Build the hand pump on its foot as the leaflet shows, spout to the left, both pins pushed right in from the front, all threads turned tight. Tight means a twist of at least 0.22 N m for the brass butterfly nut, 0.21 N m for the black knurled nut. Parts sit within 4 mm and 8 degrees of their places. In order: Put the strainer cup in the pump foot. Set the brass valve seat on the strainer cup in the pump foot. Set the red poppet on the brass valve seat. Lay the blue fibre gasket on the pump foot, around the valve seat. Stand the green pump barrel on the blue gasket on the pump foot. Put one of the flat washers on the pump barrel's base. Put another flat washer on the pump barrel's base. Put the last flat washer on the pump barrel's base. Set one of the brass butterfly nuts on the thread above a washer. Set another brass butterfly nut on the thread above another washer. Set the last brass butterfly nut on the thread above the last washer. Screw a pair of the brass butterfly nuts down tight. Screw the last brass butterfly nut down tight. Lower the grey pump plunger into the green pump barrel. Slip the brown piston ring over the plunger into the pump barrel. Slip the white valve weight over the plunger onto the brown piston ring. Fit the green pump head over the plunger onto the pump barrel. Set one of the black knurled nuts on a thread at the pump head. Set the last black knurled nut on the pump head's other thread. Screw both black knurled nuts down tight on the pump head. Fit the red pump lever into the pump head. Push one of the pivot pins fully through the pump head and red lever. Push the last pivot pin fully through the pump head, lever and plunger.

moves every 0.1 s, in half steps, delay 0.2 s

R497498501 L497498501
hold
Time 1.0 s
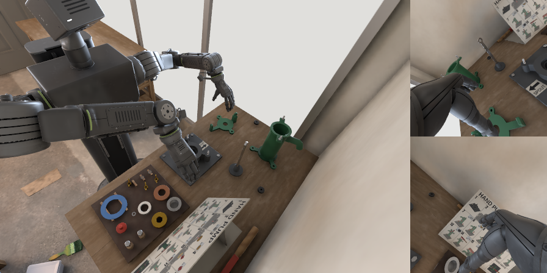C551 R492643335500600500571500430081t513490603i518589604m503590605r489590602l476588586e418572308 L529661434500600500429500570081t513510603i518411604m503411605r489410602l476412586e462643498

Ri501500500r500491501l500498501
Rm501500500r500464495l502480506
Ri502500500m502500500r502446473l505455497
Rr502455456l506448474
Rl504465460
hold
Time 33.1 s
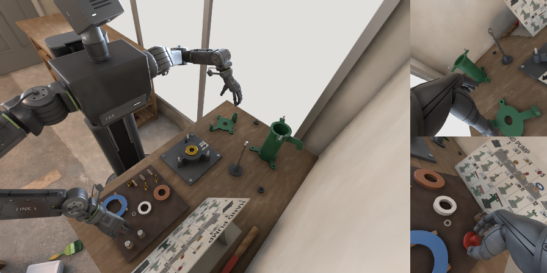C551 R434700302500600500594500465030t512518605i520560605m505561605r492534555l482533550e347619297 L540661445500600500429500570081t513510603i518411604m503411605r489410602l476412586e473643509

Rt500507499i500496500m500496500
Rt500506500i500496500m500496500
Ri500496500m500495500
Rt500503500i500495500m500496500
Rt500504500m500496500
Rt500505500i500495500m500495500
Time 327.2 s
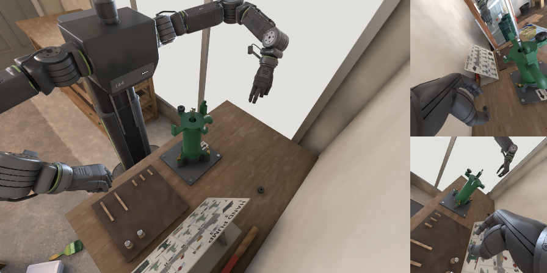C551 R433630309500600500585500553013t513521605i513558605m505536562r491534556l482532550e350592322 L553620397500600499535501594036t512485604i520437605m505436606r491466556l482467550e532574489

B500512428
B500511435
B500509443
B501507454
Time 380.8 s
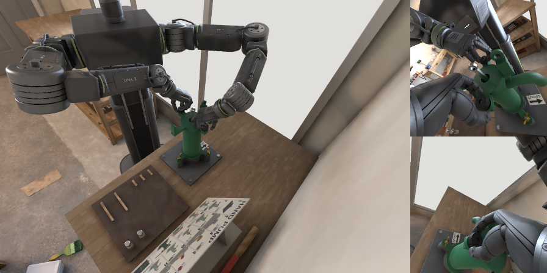C551 R483640400500600499593501537025t509519604i521555605m511559605r492536547l482535543e414573339 L508640377500600499597500475038t513486604i520435606m505436605r492466555l482467550e549583438

Rt503495501i499510501m497503501r500497504l501498505
Rt502499501i499503501m496500501r500499505l500500503
Rl500500503
Rm498500500l500500501
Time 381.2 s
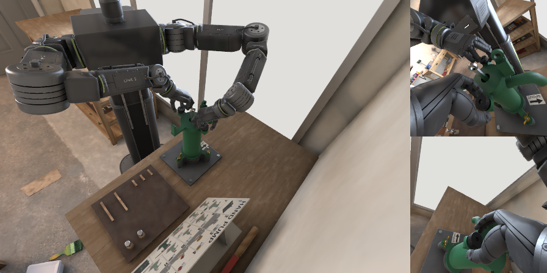C551 R483640400500600499593501536041t512512604i521566605m508565605r492534551l482533546e414573339 L508640377500600499597500475038t513486604i520435606m505436605r492466555l482467550e549583438

Rt500501500r500500503l501499502
hold
Rl500500501
Rl500500501
R497500501500498500500
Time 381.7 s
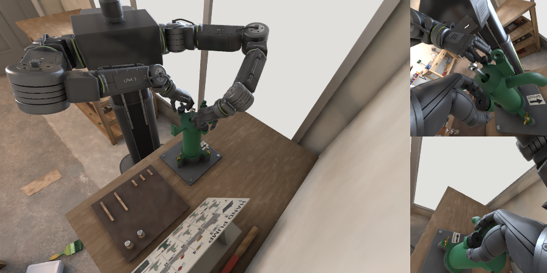C551 R483640400500600499593501536038t512514605i520565606m506565605r492534555l482533549e414573339 L508640377500600499597500475038t513486604i520435606m505436605r492466555l482467550e549583438

R496498502501484498500
R496498502503470499500
R496498502503458499500
R497500501500454500500
R497500501500454500500
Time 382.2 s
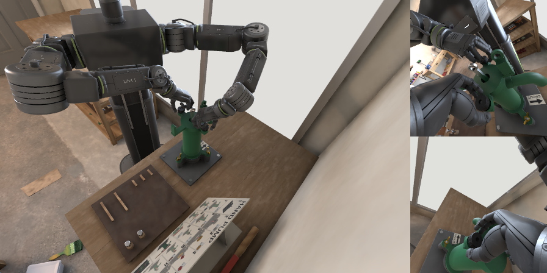C551 R483640400500600500590500543038t512514605i520565606m506565605r492534556l482533550e413573338 L508640377500600499597500475038t513486604i520435606m505436605r492466555l482467550e549583438

R497498501500454500500
R497498501500452500500
R496498500500452500500
R496500500501452498500e507546495
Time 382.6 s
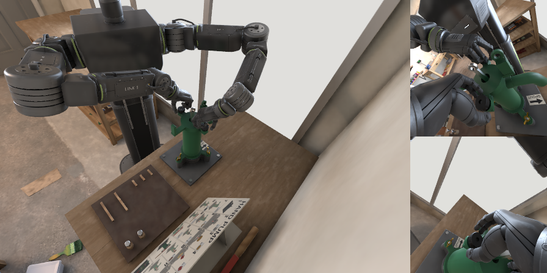C551 R483640400499600500576500565038t512514605i520565606m506565605r492534556l482533550e413575338 L508640377500600499597500475038t513486604i520435606m505436605r492466555l482467550e549583438

R496500500501452498500
R496500502501452498500
R496498502500452500500
R497498501500452500500
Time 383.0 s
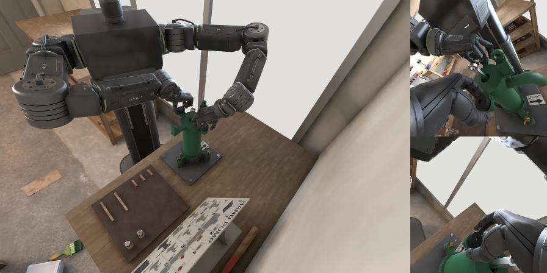C551 R483640400500600500555500583038t512514605i520565606m506565605r492534556l482533550e414582336 L508640377500600499597500475038t513486604i520435606m505436605r492466555l482467550e549583438

R496498500500454500500
R496498500500468500500
hold
R496500502500494500500
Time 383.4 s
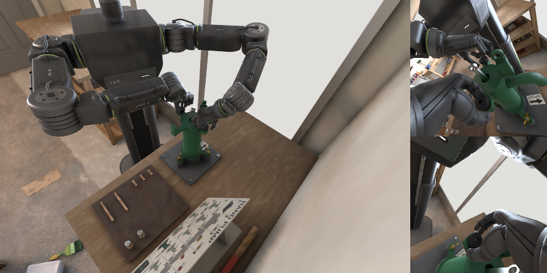C551 R483640400500600500530500595038t512514605i520565606m506565605r492534556l482533550e417589337 L508640377500600499597500475038t513486604i520435606m505436605r492466555l482467550e549583438

hold
hold
hold
Rt500506500i500494500m500494500
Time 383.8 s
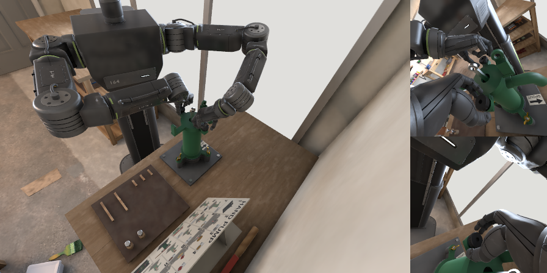C551 R483640400500600501523499597038t512514605i520565606m506565605r492534556l482533550e418591338 L507640377500600499597500475038t513486604i520435606m505436605r492466555l482467550e549583438

Rt500512500i500488500m500489500
Rt500513500i500487500m500488500
Rt500507500i500496500m500494500
R497498501t501512496i499497498m499497497r500500499l500500499
Rt503527489i498490495m499489494r500500497l500500498
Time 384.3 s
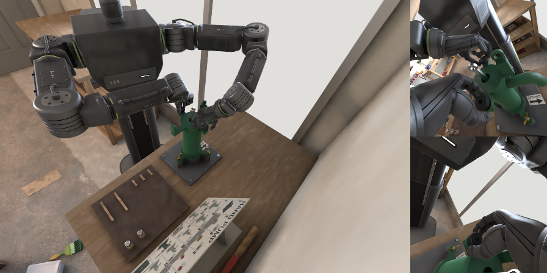C551 R483640400500600501523499597023t512520605i520555606m506557606r492534556l482533550e418591338 L508640377500600499597500475038t513486604i520435606m505436605r492466555l482467550e549583438

Rt505539479i497482492m499483490
Rm499482491l501500498
R498498503498508499500t505538479i497480492m499479490r500500498l501501498
R498498503498524499500t505538480r500500498
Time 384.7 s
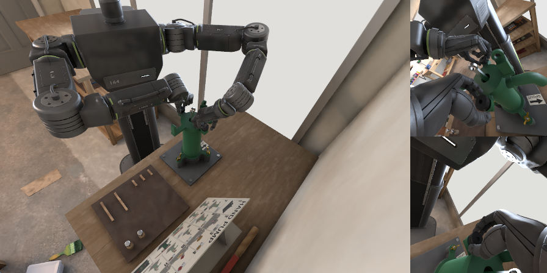C551 R483640400499600501523500597020t513523604i520555605m505557605r492534554l482533549e418591338 L507640377500600499597500475038t513486604i520435606m505436605r492466555l482467550e549583438

R499496502498538499500r500500498l500500498e482470492
R497496501499544497500t505539479m495480491r500500498l500500498
R497496501499546497500
R499498502499548497500t508539479i496483493m496479490r500500498l500500498
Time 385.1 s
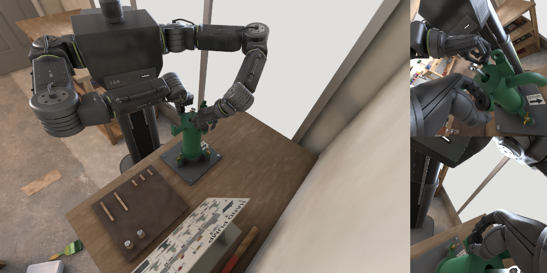C551 R483640400500600500530500595020t512522604i521553604m509556604r492534552l483534547e416589337 L508640377500600499597500475038t513486604i520435606m505436605r492466555l482467550e549583438

R504498500500548500500e489446503
R503498502500548500500t512538479r500501498l500501498
R502496501500548500500
R502496501501550498500t515538479i494484493
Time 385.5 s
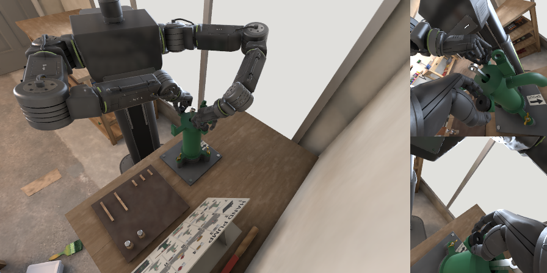C551 R483641400500600499557500582018t507524604i523552604m504557605r492534549l482534544e414581337 L507640377500600499597500476038t513486604i520435606m505436605r492466555l482467550e549583438

R503496499500550500500
R504496500500550500500t519538479m499478489r499501499
R505496499498548499500
R506496497498550499500t523538479
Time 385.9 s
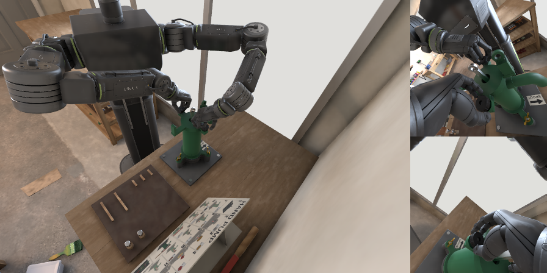C551 R482641400500600500577500564016t502525603i523550604m506557605r492535548l482535543e413572339 L507640377500600499597500475038t513486604i520435606m505436605r492466555l482467550e549583438

R506496497498542499500t523538478i494485493r500501499
R506496497499528497500
Rt524537478i493483491
R506496497498508499500
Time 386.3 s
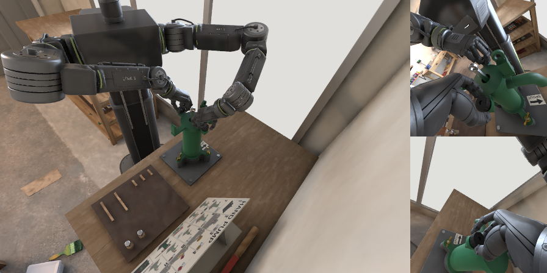C551 R482641401500600500590500543014t501526602i524550604m498556605r491535547l482535543e414568340 L507640377500600499597500475038t513486604i520435606m505436605r492466555l482467550e549583438

Ri494476489m505486493
Rt520538478i493475488m504490495
Rt515531486i493479491m503492496
Rt505511497i498492497m499496498
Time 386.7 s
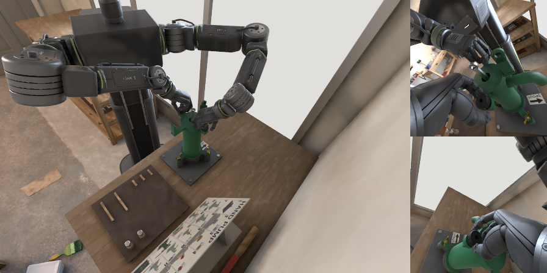C551 R483641399500600500593500537013t506525603i524554605m501549602r492536547l482535543e414569340 L508640376500600500597500475038t513486604i520435606m505436605r492466555l482467550e549583438

Rt499500500i501499500m498499500
Rt499499500i500501500m498501500
Rt500499500i500502500m498502500
Rt502500499i501503499m499502499
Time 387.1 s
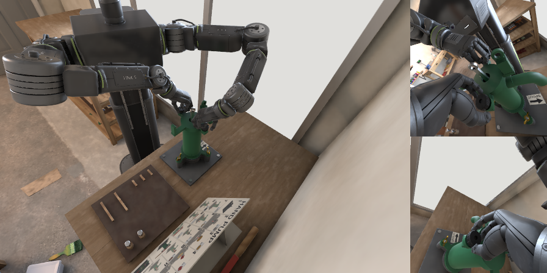C551 R484640399500600499593500537016t506523604i524555605m501550603r492536547l482535543e414568340 L508640376500600499597500475038t513486604i520435606m505436605r492466555l482467550e549583438

Rt504495500i499506500m500507501r500499502l500500501
Rt508491500i498509500m501515501r500499503l500499503
Rt510491501i497507501m503516502r500498506l501498504
Ri497504500m504509501r500500504l500499505
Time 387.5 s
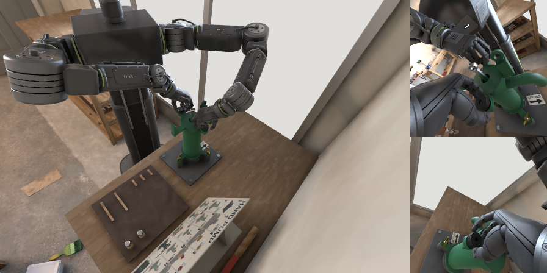C551 R484640400500600499593500536023t505520603i524558605m500553603r492536547l482535543e414568341 L508640377500600499597500476038t513486604i520435606m505436605r492466555l482467550e549583438

Rt502499501m504501501r500500502l500500503
Rt499502501r500500502l500500503
Ri499500500
Rt499502500m501499500
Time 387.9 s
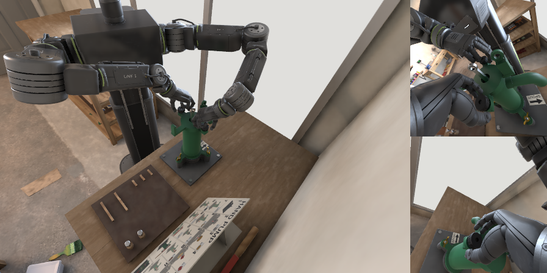C551 R484640400500600499593500536042t514511604i521564605m504567605r492535552l482533548e414568341 L508640377500600499597500476038t513486604i520435606m505436605r492466555l482467550e549583438

Rr500500502
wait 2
R496478502 L497478501
R494460499e485466505 L497460501e496474500
R487446483500506500500e467458502 L504452498501490498500e496466507
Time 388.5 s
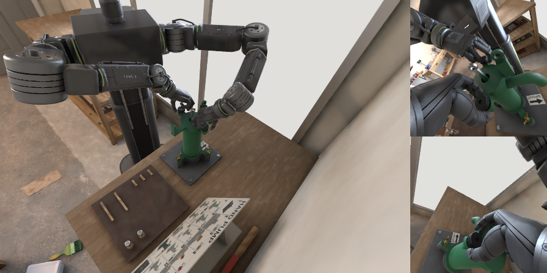C551 R484640400500600499593500536038t512514605i520565605m505565605r492534555l482533550e414568340 L508640377500600499597500475038t513486604i520435606m505436605r492466555l482467550e549583438

R475448463500512500500e447460492 L511458497501480498500e496470514
R457454434500524500500e419470481 L520472493500468500500e500486523
R445464411500530500500e398478473 L525486489500460500500e505496528
R436468394500536500500e383486474 L528494488500456500500
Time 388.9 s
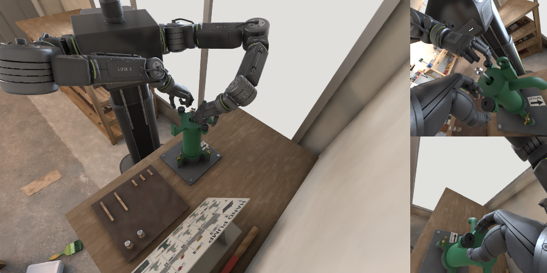C551 R482633398500600499594500534038t512514605i520565605m505565605r492534555l482533550e410563341 L509634376500600500598500480038t513486604i520435606m505436605r492466555l482467550e549579439

R435472389500538500500e379492478 L529498489500454500500
R432472389500538500500e376494486 L531498490500454500500
R432472389500538500500e378498495 L531498490500454500500
R432470389499538502500 L529500489500454500500
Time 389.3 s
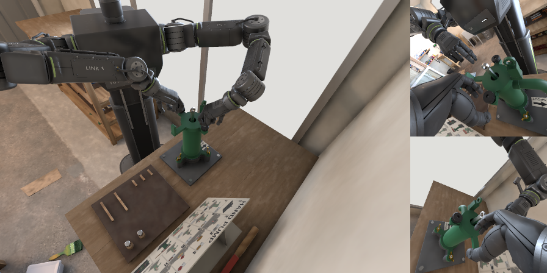C551 R473627381501600500599499516038t512514605i520565605m505565605r492534555l482533550e391560337 L513632374500600500600500504038t513486604i520435606m505436605r492466555l482467550e549578444

R433470388501538503500 L529500489500454500500
R433470388499538502500 L529500489499454497500
R432472389499538502500 L530500487499454497500
R437474397499534502500e414514517 L529502489498454499500
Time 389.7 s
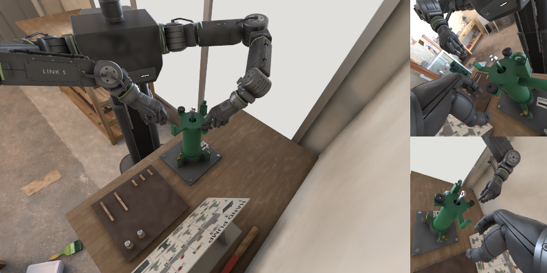C551 R462623363501600500600499494038t512514605i520565605m505565605r492534555l482533550e371560336 L519632372499600500595501530038t513486604i520435606m505436605r492466555l482467550e550579450

R445476411500530500500e432512518 L529502489500454500500
R463484440500520500500 L529504489500454500500
R480492467499512502500 L529504489500454500500
L531504490498454499500
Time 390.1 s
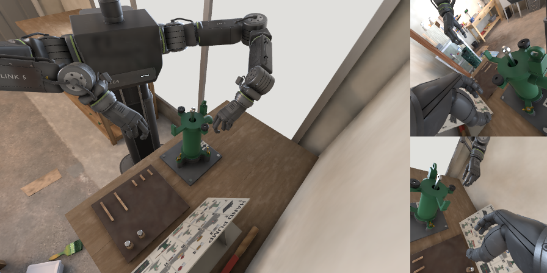C551 R452618346500600501597500474038t512514605i520565605m505565605r492534555l482533550e356562339 L524633370500600500584500555038t513486604i520435606m505436605r492466555l482467550e550580454

L531504490498456499500
L530506492498456499500
L528508491500454500500
L527508490501454498500
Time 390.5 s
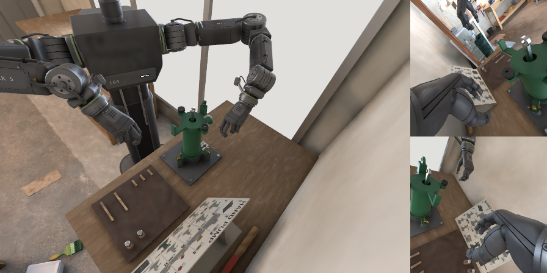C551 R449617341500600500595500469038t512514605i520565605m505565605r492534555l482533550e353563340 L530634368500600500566500575038t513486604i520435606m505436605r492466555l482467550e550581457

L528508488501454498500
L529508489498454499500
L529508489498454499500
L529506489498454499500e501506503
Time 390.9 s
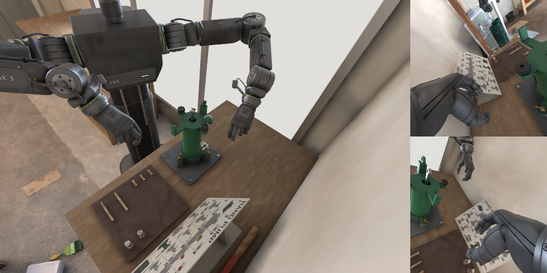C551 R449617341500600500595500469038t512514605i520565605m505565605r492534555l482533550e353563340 L534635367500600500547500588038t513486604i520435606m505436605r492466555l482467550e550582459

L528508491500454500500e501506498
L526508492500458500500
L523506492501464498500
L515502495499476497500
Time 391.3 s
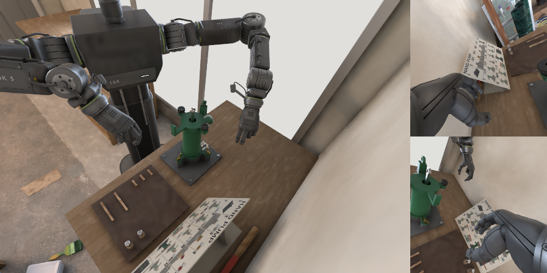C551 R449617341500600500595500469038t512514605i520565605m505565605r492534555l482533550e353563340 L540637364500600500519500598038t513486604i520435606m505436605r492466555l482467550e550582460

hold
hold
L499498502500498500500
hold
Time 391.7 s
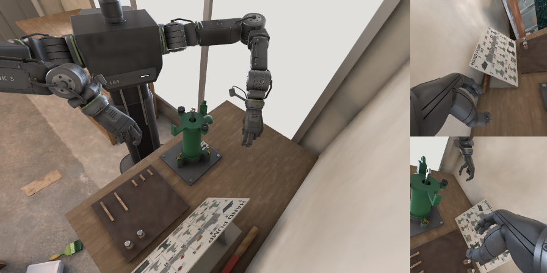C551 R449617341500600500595500469038t512514605i520565605m505565605r492534555l482533550e353563340 L543638363500600500503500600038t513486604i520435606m505436605r492466555l482467550e550582460

hold
B503503498
B512512494
B523523487
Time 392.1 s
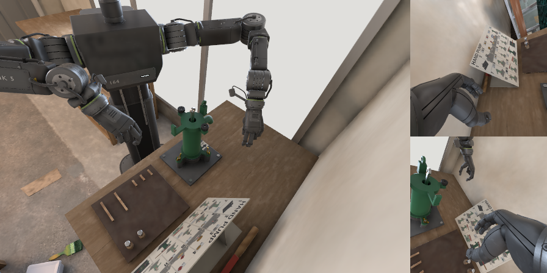C551 R449617341500600500595500469038t512514605i520565605m505565605r492534555l482533550e353563340 L544638363500600500502500600038t513486604i520435606m505436605r492466555l482467550e550582460

R510502499500500500500 B531532483
B532533482
B527528486
B516517491
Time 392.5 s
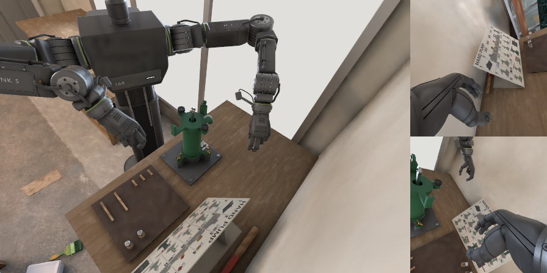C551 R453617338500600500594500467038t512514605i520565605m505565605r492534555l482533550e361563339 L548637357501600500504500600038t513486604i520435606m505436605r492466555l482467550e562582452

hold
hold
hold
hold
